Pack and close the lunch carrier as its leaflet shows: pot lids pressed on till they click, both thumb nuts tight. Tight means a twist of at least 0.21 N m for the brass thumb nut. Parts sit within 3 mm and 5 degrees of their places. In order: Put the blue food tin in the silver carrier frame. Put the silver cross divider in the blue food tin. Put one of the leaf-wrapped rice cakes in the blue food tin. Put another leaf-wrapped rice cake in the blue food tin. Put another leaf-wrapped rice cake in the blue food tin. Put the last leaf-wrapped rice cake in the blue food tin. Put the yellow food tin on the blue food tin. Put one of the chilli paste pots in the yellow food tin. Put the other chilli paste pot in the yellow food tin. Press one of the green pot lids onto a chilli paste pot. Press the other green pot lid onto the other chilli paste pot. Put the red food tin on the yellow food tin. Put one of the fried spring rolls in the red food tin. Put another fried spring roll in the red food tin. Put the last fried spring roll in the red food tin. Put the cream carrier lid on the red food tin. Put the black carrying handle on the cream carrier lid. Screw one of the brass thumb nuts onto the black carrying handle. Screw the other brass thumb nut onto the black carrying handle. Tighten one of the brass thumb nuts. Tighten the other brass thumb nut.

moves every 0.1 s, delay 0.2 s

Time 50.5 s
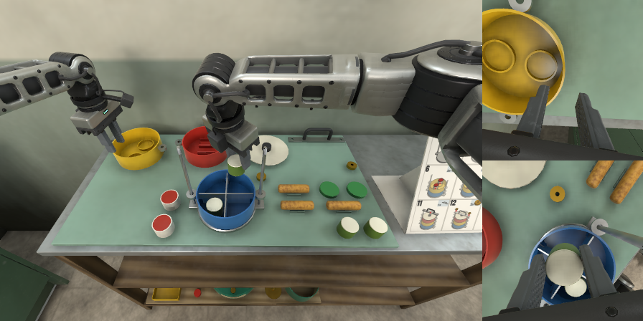C547 R497590336515598515570500429039e557530305 L409601361500600500482500402032e397535291 E500546

R501534500
R500541500
R500541500
R500535500
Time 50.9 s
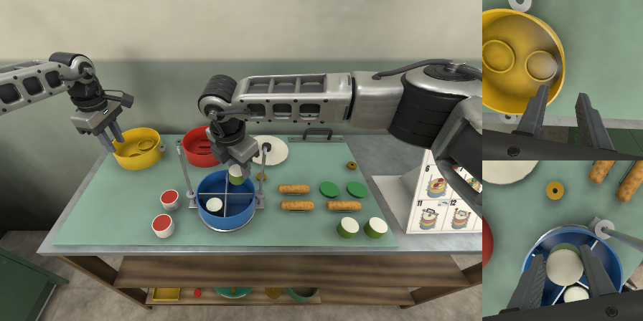C547 R497606336515598514570500429039e556537305 L409601361500600500482500402032e397535291 E500546

R499524500500499501500
R500514500
R500506499500500500500
R500501500
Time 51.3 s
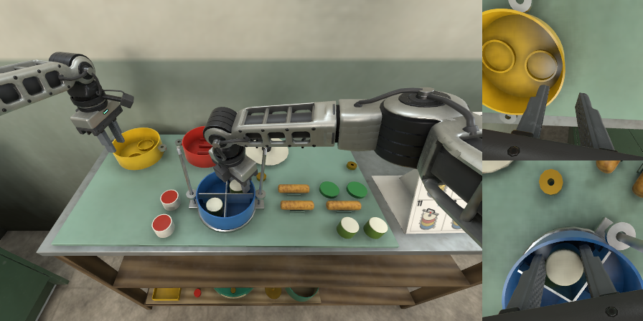C547 R497615336514598514571500429039e555543304 L409601361500600500482500402032e397535291 E500546

hold
hold
R500500500500500500505
hold
hold
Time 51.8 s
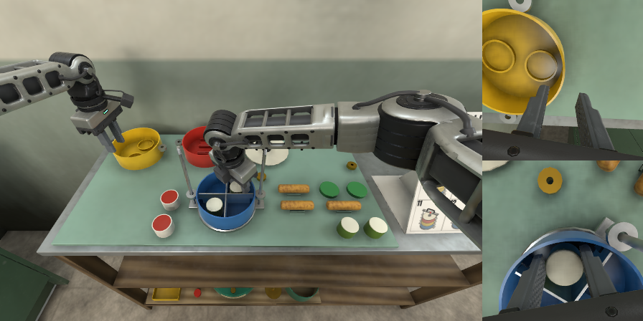C547 R497615336514598514570500429039e555543304 L409601361500600500482500402032e397535291 E500546

hold
R500493500
R500480500
R500465500
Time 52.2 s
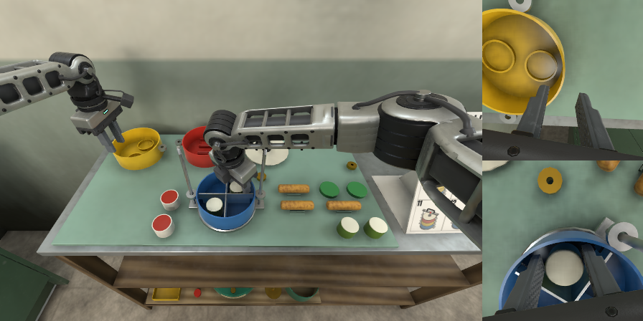C547 R497614336514598514570500429044e555542304 L409601361500600500482500402032e397535291 E500546

R500454500
R501448500
R502447500
R503447499499500500500
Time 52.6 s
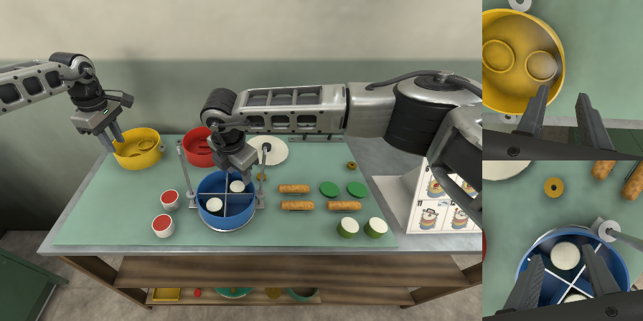C547 R497596336514598514571500429044e557532305 L409601361500600500482500402032e397535291 E500546

R504447498
R511451496499501501500
R520457493
R531471489498501502500
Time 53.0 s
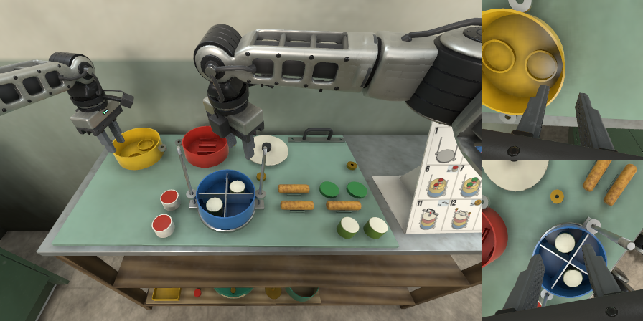C547 R499576335514598513571500429044e561521305 L409601361500600500482500402032e397535291 E500546

R541491485497501503500
R547509483497502503500
R546520483497502502500
R544525484497502502500
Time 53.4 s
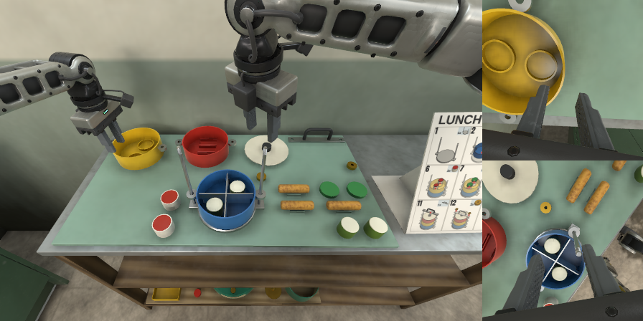C547 R516567329509599510569501428044e579520300 L409601361500600500482500402032e397535291 E500546

R542529485497502502500
R542530485497502502500
R542531485498501503500
R541530485498501503500
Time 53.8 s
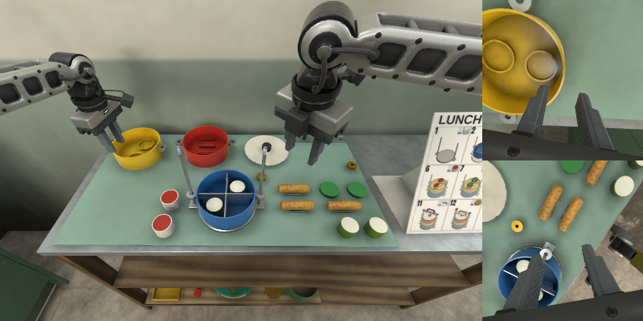C547 R535579322506600506567500426044e598527291 L409601361500600500482500402032e397535291 E500546

R541530485497502502500
R541530485497502502500
R541530485497501502500
R537526486498501502500
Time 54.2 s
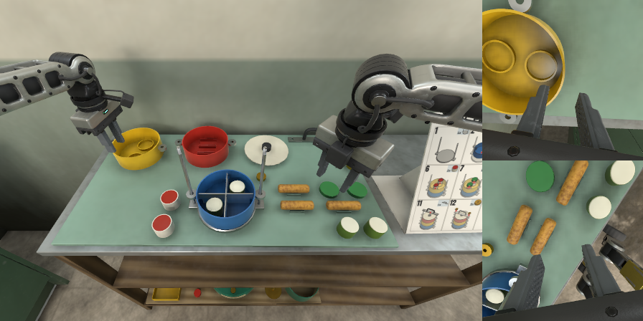C547 R550591317503600503565500424044e612533276 L409601361500600500482500402032e397535291 E500546

R529521489498501502500
R519514493499501501500
hold
R501501500
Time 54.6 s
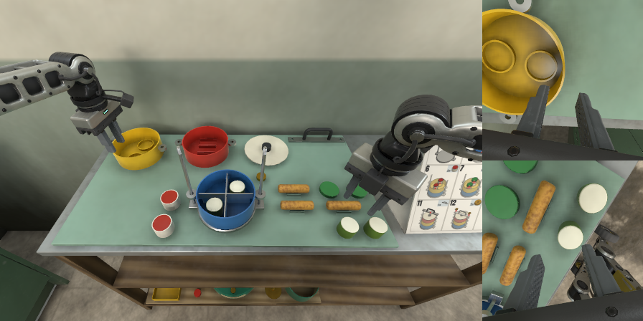C547 R565602311500600500564500423044e620535264 L409601361500600500482500402032e397535291 E500546

hold
hold
R496511497500500500519
R492524493e496504506
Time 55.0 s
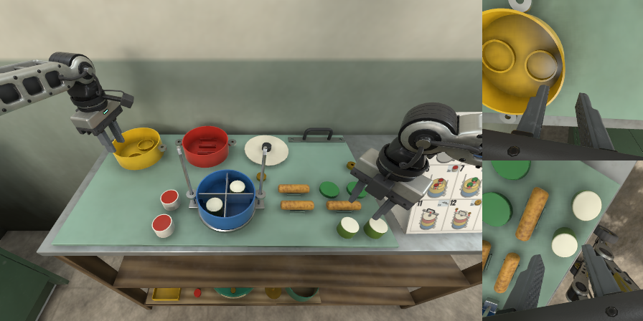C547 R566602311500600500564500423044e620535264 L409601361500600500482500402032e397535291 E500546

R491532492e495508507
R493532494500500499500
R496528496
R498519498
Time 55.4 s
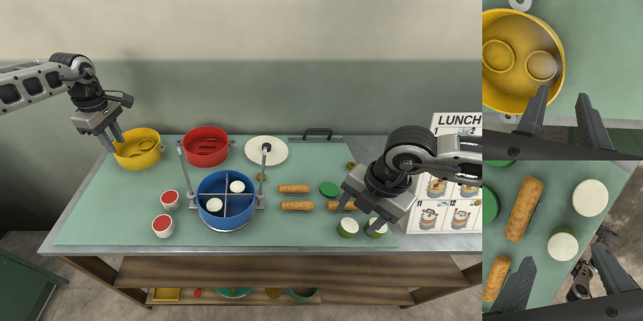C547 R563614308500600500564500423063e618539267 L409601361500600500482500402032e397535291 E500546

R499509500
R500503500
hold
R500500500
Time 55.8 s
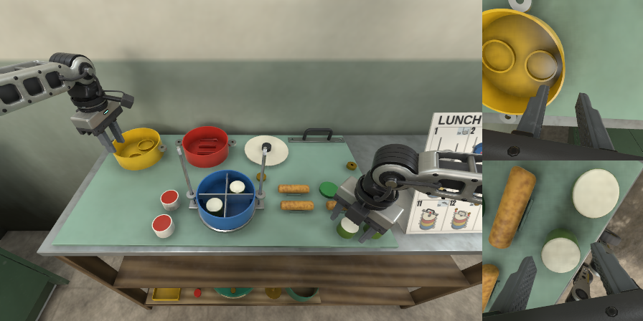C547 R562620308501600500564499423063e617541268 L409601361500600500482500402032e397535291 E500546

R500500500500500500474
hold
hold
hold
R499498499
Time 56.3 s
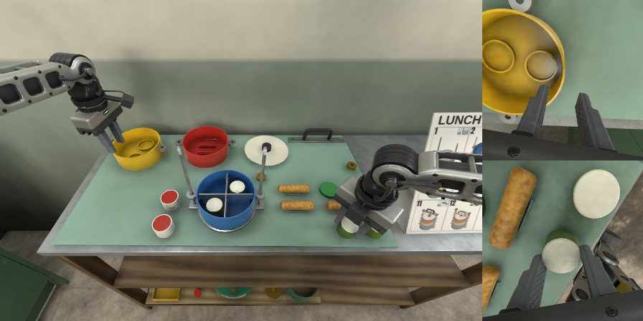C547 R562620308501600500564499423039e617541268 L409601361500600500482500402032e397535291 E500546

R495487497500497500500
R490476494500494500500
R483475488500489500500
R475481484500485500500
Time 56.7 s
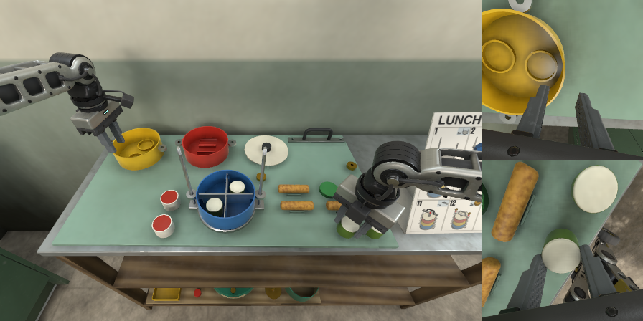C547 R560614306500600500567500426039e617540268 L409601361500600500482500402032e397535291 E500546

R471486483500482500500
R471488484500482500500
R472488485499482500500
R472489486499482500500e483497522
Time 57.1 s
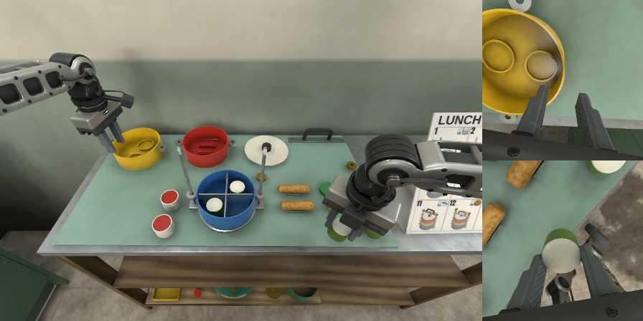C547 R548607299501600500583500445039e614539273 L409601361500600500482500402032e397535291 E500546

R471489489500482500500
R472488491500482500500
R473488494500482501500
R474489497500482501500
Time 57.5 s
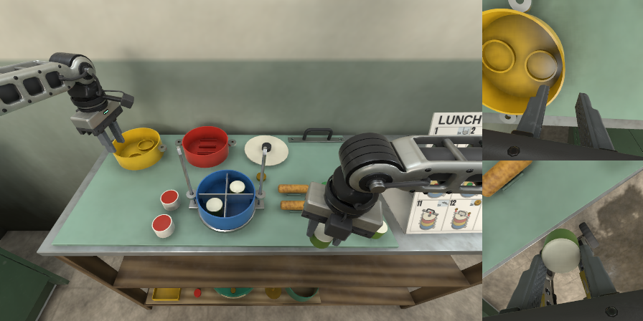C547 R536602294501600500595499470039e606538283 L409601361500600500482500402032e397535291 E500546

R474489500500481500500
R474488503499481500500
R475488507499482500500
R476489510500482500500
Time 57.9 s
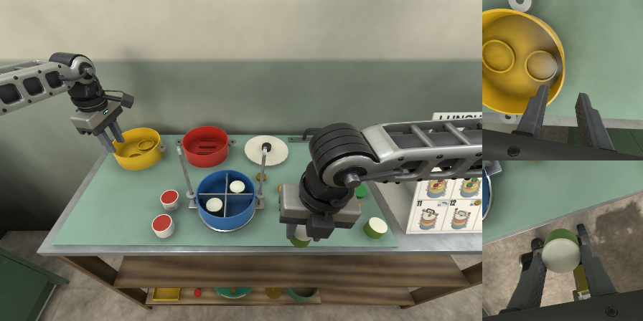C547 R523597294500600500600500501039e596537291 L409601361500600500482500402032e397535291 E500546

R476489512501482500500
R476489514500482500500
R477488518500482501500
R477488521500482501500
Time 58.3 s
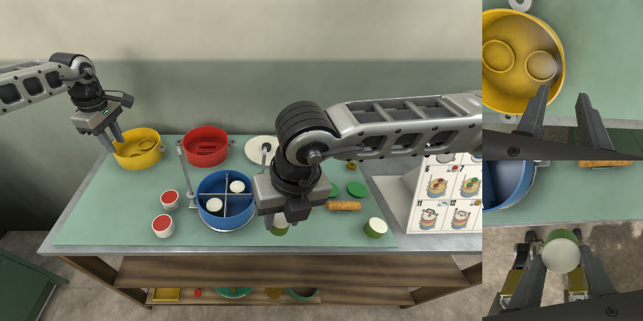C547 R513592300501600500596499528039e586534298 L409601361500600500482500402032e397535291 E500546

R478488522500482500500
R478489524500482500500
R478489526501482500500
R480491526501483500500
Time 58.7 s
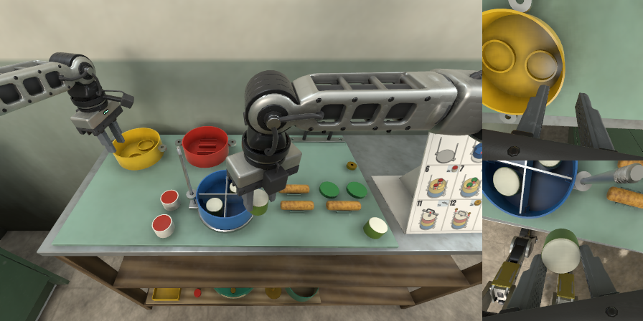C547 R503587310500600500585500553039e576531302 L409601361500600500482500402032e397535291 E500546

R483494522500485500500
R487497516500489501500
R493499509501494501500
hold
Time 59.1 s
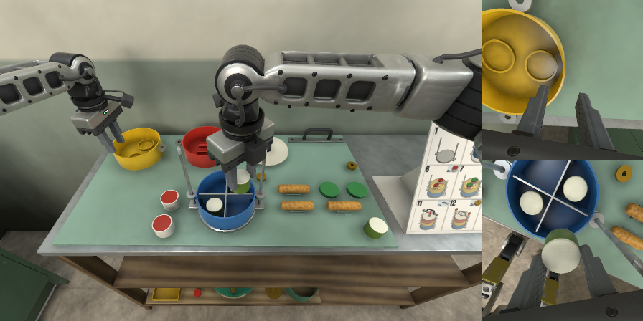C547 R497585318500600499574500568039e568530304 L409601361500600500482500402032e397535291 E500546

hold
hold
R500508500
R499519501500500499500
R500531501
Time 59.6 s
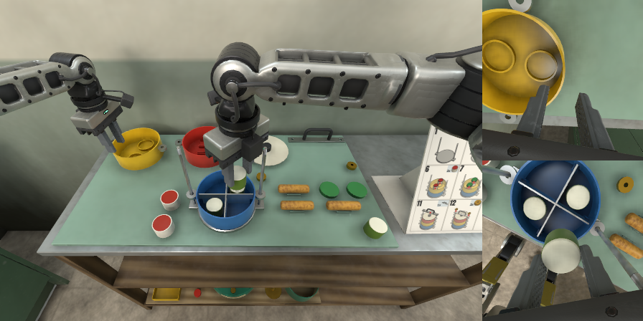C547 R496585319500600501572500569039e567531304 L409601361500600500482500402032e397535291 E500546

R500538500
R500542500
R500541500
R500536500
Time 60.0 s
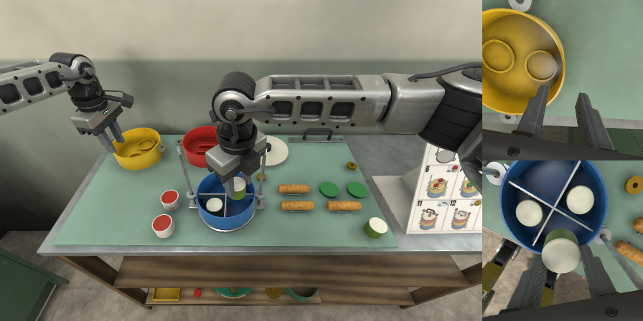C547 R496601319501600500572499569039e566538304 L409601361500600500482500402032e397535291 E500546

R500529499
R500519500
R500512500
hold
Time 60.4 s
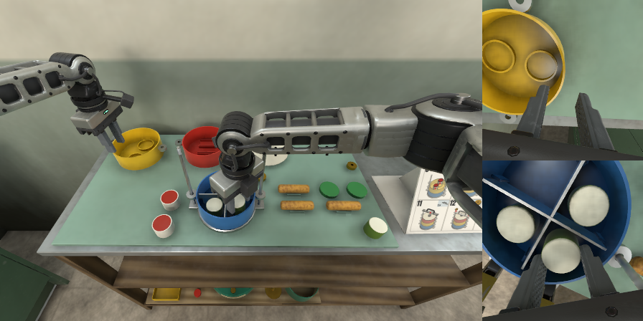C547 R496614319501600500572499569039e565545303 L409601361500600500482500402032e397535291 E500546

hold
R500500500
hold
R500500500499500500505
hold
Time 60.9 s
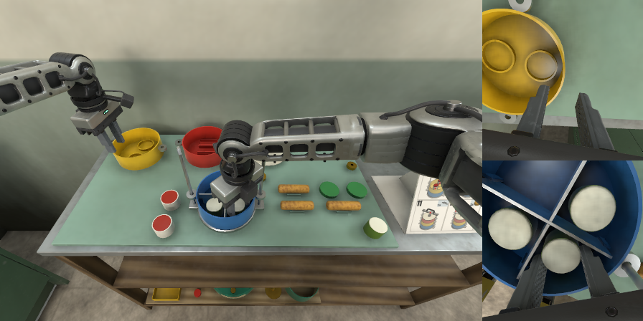C547 R496616319501600500572499569039e565546303 L409601361500600500482500402032e397535291 E500546

R500498500500500500500
R500486500
R500470500
R500456500
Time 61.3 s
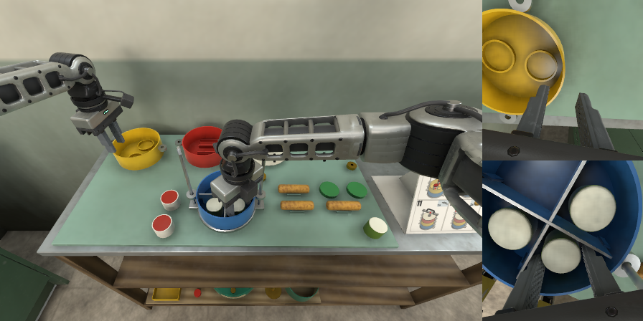C547 R496613319501600500572500569044e565544303 L409601361500600500482500402032e397535291 E500546

R500448500
R500445500
R501445500
R504445500500501500500
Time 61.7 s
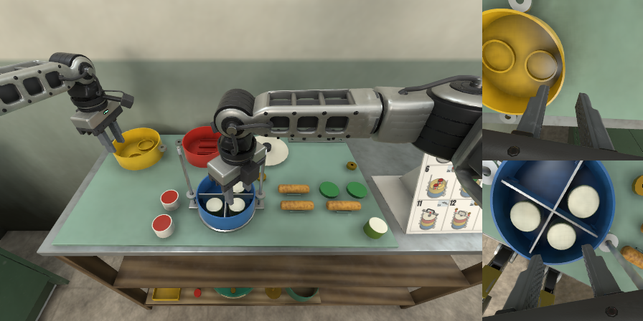C547 R496595319501600500572499569044e566534304 L409601361500600500482500402032e397535291 E500546

R510447499500503500500
R524459498501505500500
R539476498501508500500
R548497498501510500500e543497485
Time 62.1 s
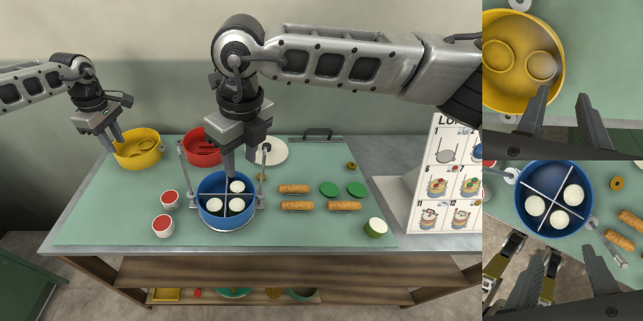C547 R502570319500600501575499566044e572523303 L409601361500600500482500402032e398535291 E500546

R550514497501510500500e546504481
R550523497501510501500
R550525496501510501500
R550525497502510500500
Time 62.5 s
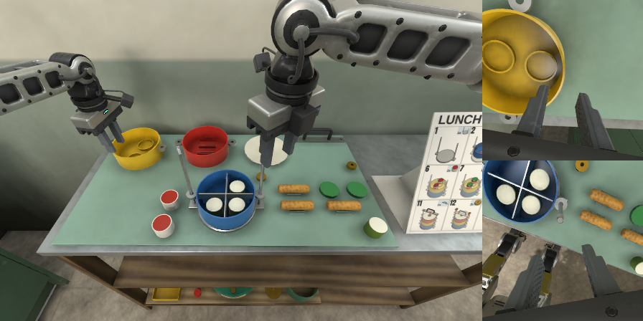C547 R520572318500600503583498556044e592524295 L409601361500600500482500402032e397535291 E500546

R550525497502510500500
R549525497502510501500
R549525497502510501500
R550525497501510501500
